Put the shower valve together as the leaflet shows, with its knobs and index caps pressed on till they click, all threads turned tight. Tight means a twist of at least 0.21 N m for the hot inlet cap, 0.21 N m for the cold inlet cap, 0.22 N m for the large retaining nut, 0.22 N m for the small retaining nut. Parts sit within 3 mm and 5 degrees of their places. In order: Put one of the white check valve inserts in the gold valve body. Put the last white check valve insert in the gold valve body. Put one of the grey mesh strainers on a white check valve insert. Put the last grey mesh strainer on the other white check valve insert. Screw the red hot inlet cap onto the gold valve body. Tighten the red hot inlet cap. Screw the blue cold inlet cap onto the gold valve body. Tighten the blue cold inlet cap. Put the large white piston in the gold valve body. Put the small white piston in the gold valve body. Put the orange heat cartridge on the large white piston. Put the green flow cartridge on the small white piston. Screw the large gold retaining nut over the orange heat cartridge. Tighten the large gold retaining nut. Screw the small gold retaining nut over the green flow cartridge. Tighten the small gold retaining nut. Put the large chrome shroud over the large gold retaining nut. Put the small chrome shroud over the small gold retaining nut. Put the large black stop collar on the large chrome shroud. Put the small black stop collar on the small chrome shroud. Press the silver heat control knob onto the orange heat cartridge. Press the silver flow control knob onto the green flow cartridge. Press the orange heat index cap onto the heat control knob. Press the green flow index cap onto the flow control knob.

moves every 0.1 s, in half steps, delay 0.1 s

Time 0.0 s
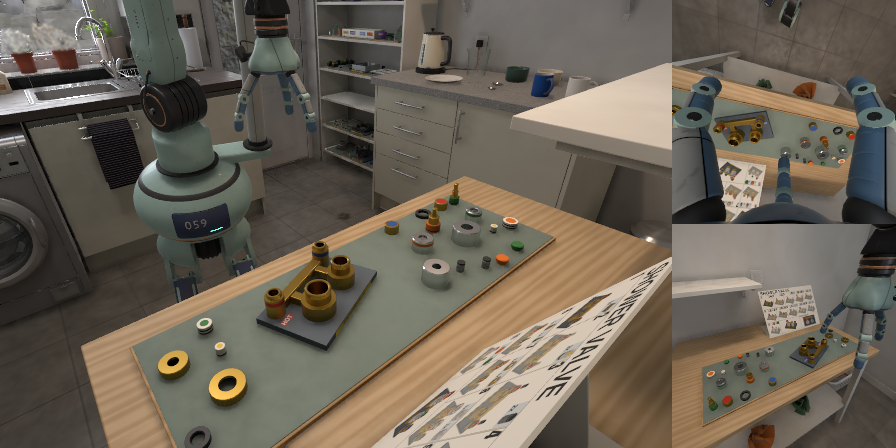C531 R474552443500600500592500539142t500418647i571541647m429541647e404463488

hold
B502502501
B508508503
B517515505
B524522508
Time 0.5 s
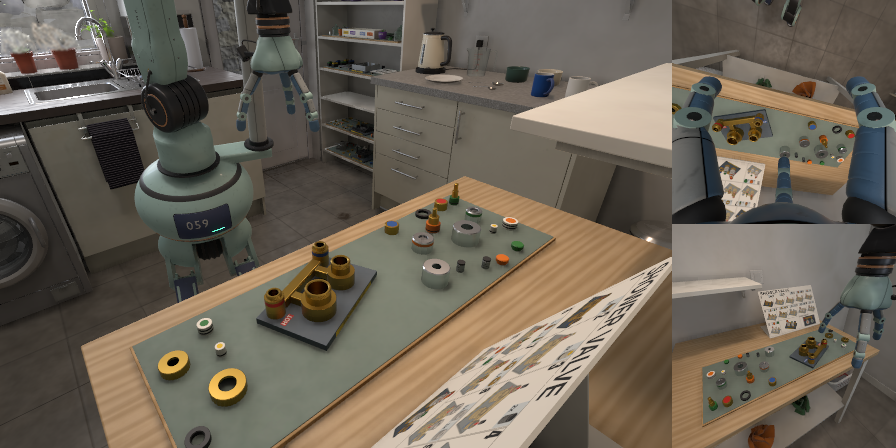C531 R477551443501600499592500540142t500418647i571541647m429541647e406463488

B530527510
B534531512
B535533512
B534533512
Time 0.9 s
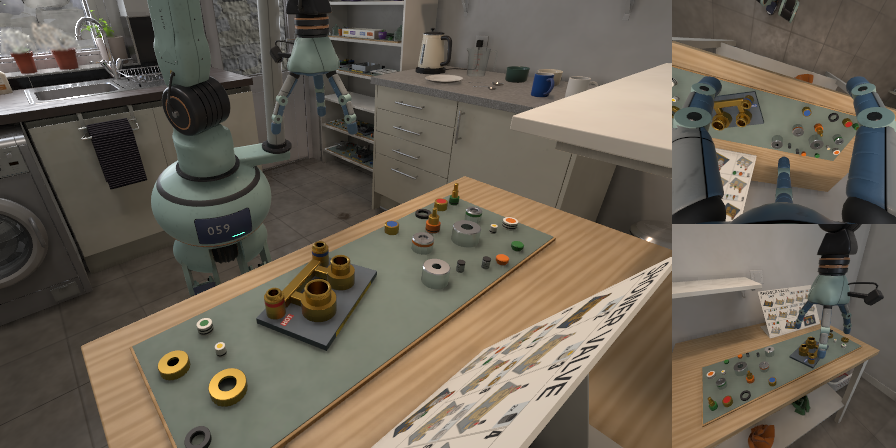C531 R496551437500600499590500543142t500418647i571541647m429541647e421463481

B532530511
B528526510
B523521508
B515514505
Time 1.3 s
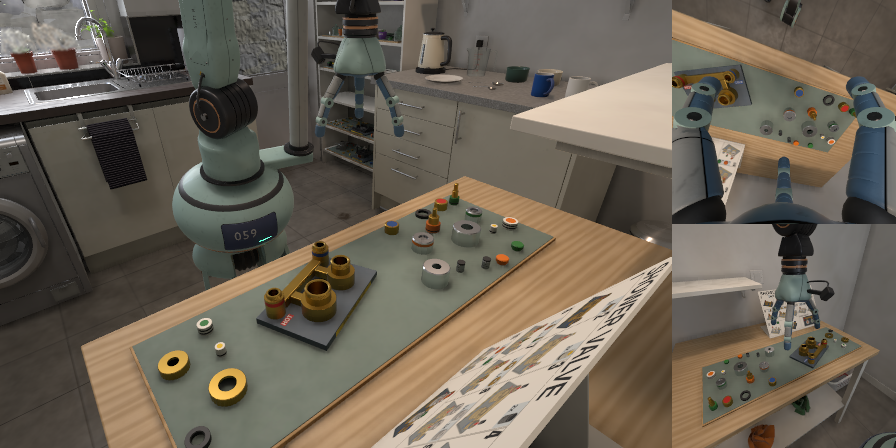C531 R515552433500600500589500546142t500418647i571541647m429541647e440463474

B507506502
hold
hold
hold
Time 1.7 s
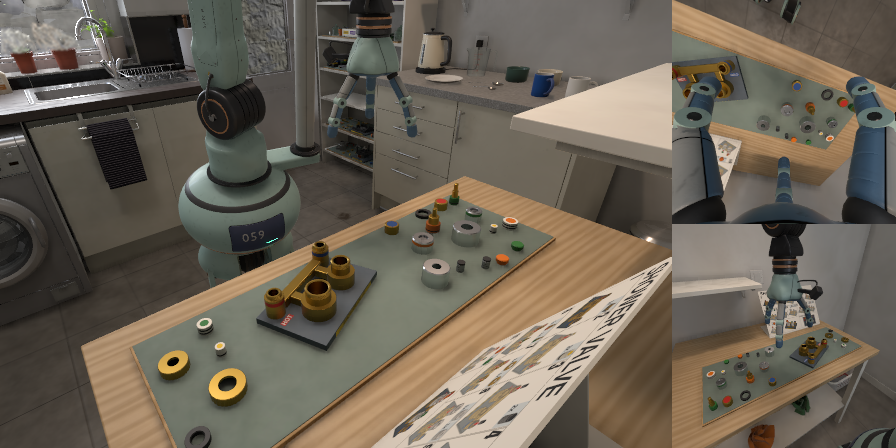C531 R518551432500600500589500546142t500418647i571541647m429541647e445463471

hold
hold
hold
R493504492t500502500i498499500m502499500
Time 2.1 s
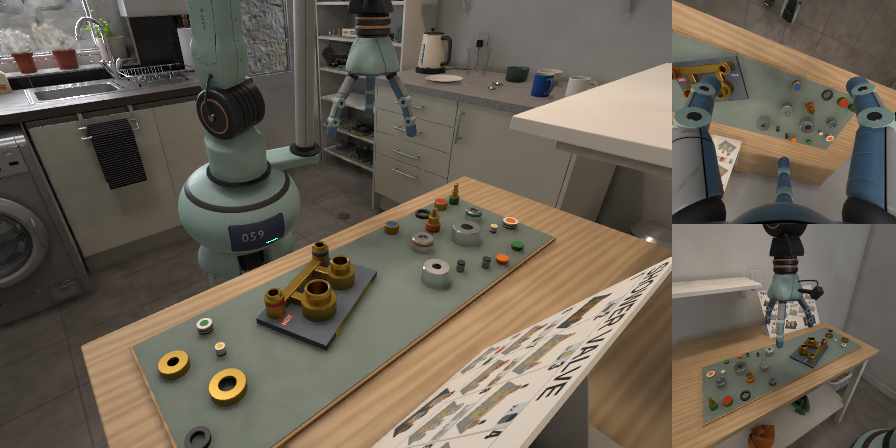C531 R518552432500600500589500546142t500418647i571541647m429541647e445463472

R487508482t500512500i490494500m510494500
R477512470m510494500
R472514463t500510500i491495500m509495500
R469516459t500507499i491495499m509495499
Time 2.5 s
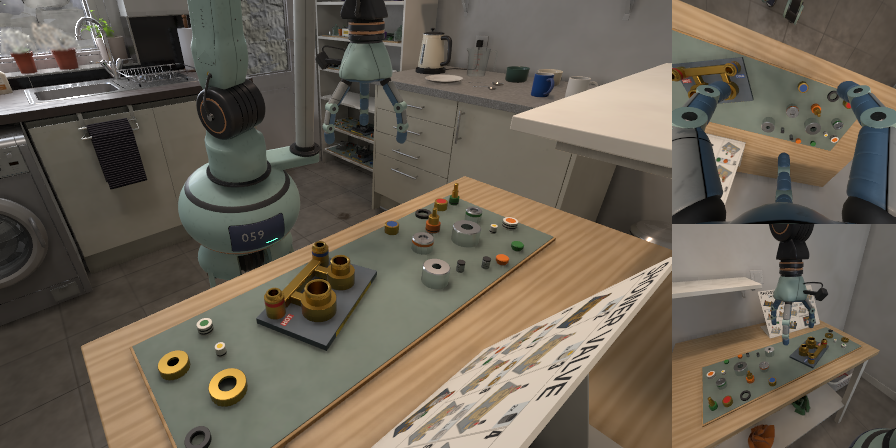C531 R515554427500600500589500546126t500429647i561535647m439535647e445463472

R469518459t500506500i491495500m509495500
R469518459t500505500i491495500m509495500
R469518459t500506500i490494500m510494500
R469520459t500507500i490494500m510494500
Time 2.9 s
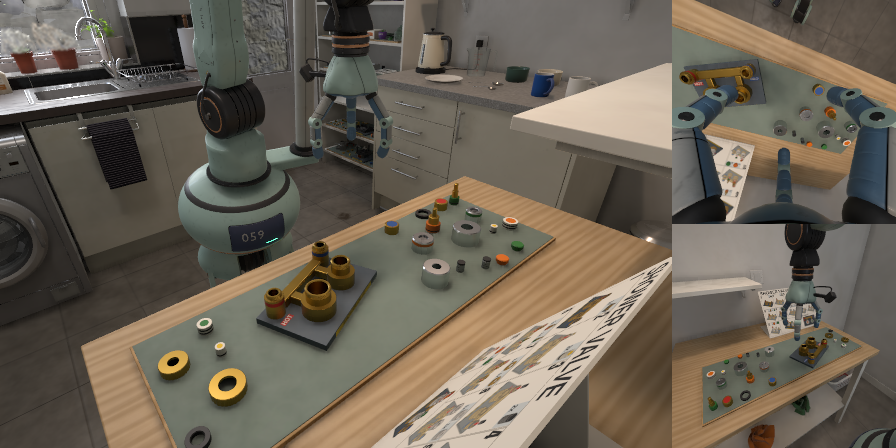C531 R508557418500600500589500546106t500436647i552530647m448530647e446463471

R469520459t500508500i490494500m510494500
R469520459t500508500i490494500m510494500
R471520460t500508500i490494500m510494500
R471522460t500508500i489494500m511494500
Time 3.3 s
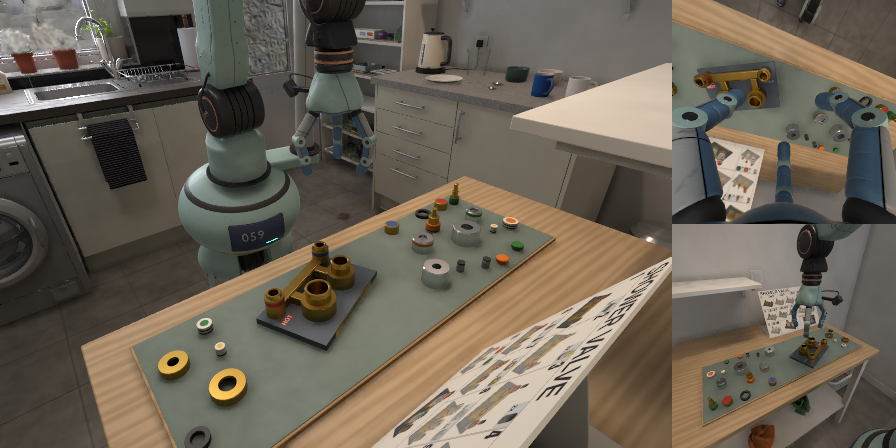C531 R501562409500600500589500546082t500446647i540523647m460523647e448464469

R471522460t500508500i489494500m511494500
R471522460t500511500i489494500m511494500
R468522461t500512500i489494500m511494500
R470522462t500512500i490494500m510494500
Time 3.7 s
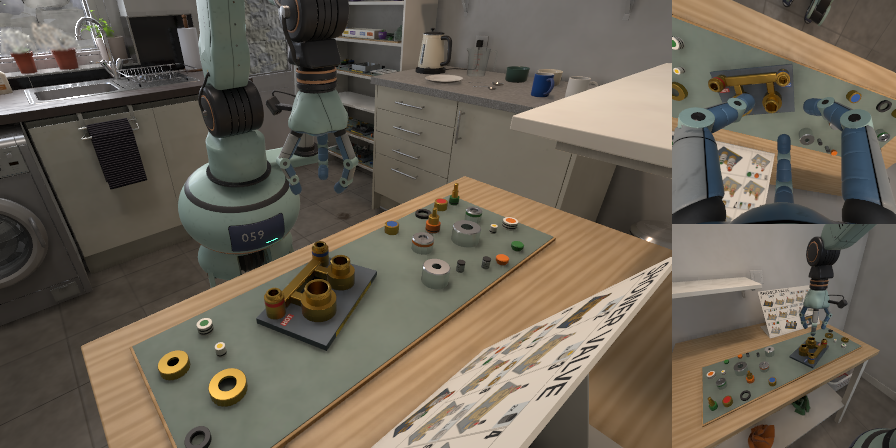C531 R495567400500600500589500546055t500457647i528516647m472516647e451465465

R470524462t500512500i495497500m505497500
R471524460t500513500i496498500m504498500
R471524460t500512500
R470524462t500506498i489494496m511494496
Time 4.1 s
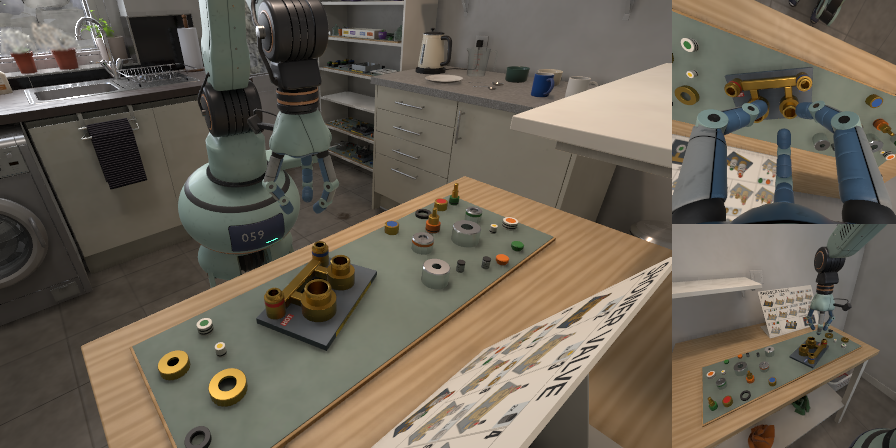C531 R488572392500600500589500546034t500472647i520512647m480512647e453466459

R470524462t500504500i499499500m501499500
R473524461m499500500
R472526463
R470528462
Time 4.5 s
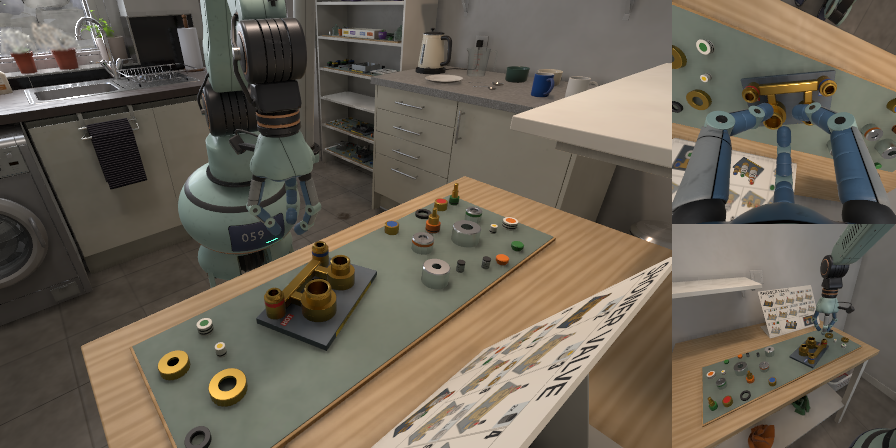C531 R482578383500600500589500547026t500478647i518510646m482510646e454468452

R472526463
R472526463
R472528463
R473528461500500500500
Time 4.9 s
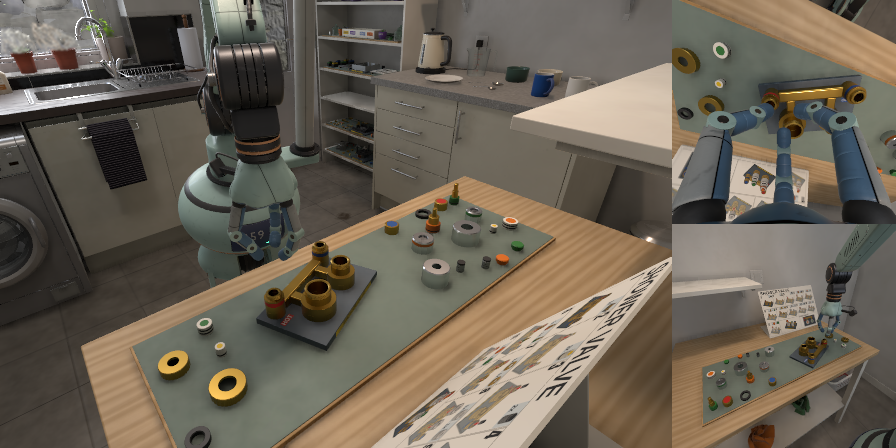C531 R475584375500600500589500547028t500478647i519511647m481511647e455472445

R472528463
R472528463
R474528464
R472528463
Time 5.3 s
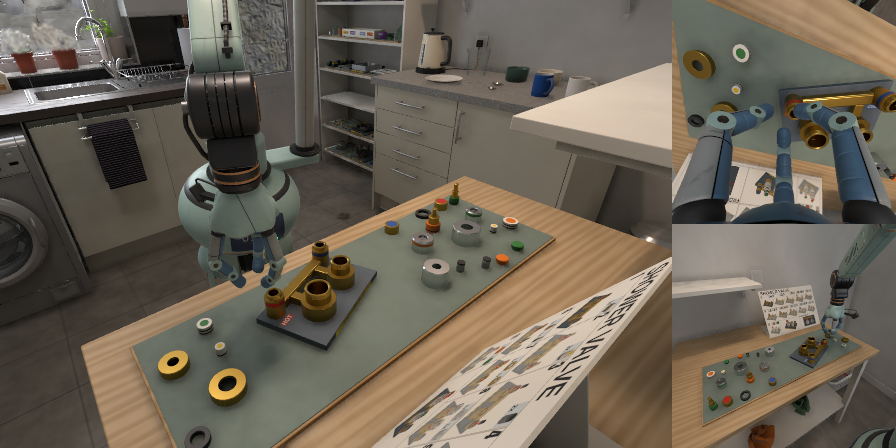C531 R469590366500600501589500547028t500478647i519511647m481511647e455476436

R472530463
R473530466
R474530464
R474530464
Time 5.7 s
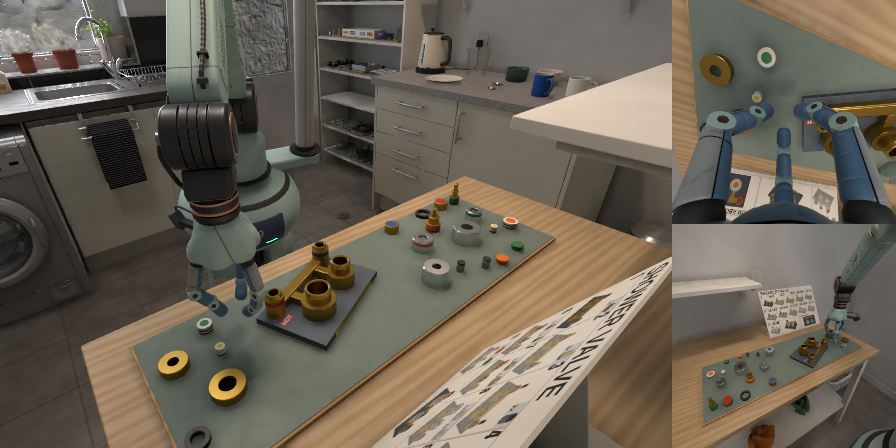C531 R463597358500600501588499547028t500478647i519511647m481511647e454481428

R475528466
R480522474
R485516481
R493508492
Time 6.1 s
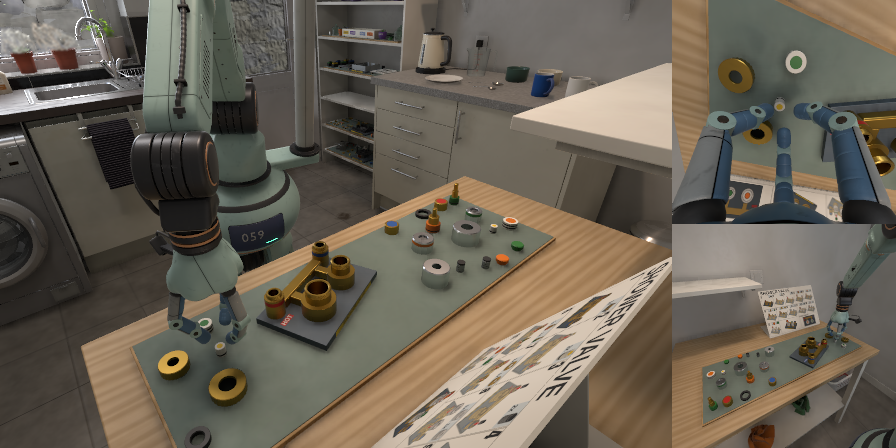C531 R458602352500600501589500546028t500478647i519511647m481511647e452487421

hold
R500500500
hold
R500502500
R499506502
